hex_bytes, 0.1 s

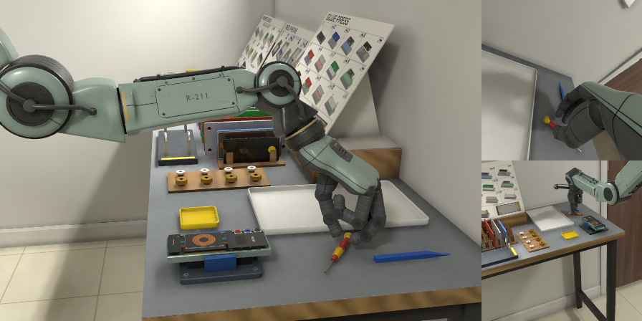R 172 389 716, 0 100 0, 93 0 -38, 15, tips 20 41 147, 31 77 149, 8 74 149, -14 48 75. Base. Camera 425, 0 35 94, 100 0 0

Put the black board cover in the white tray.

801802782800800800C88800800800800800800800800800800800800800800800
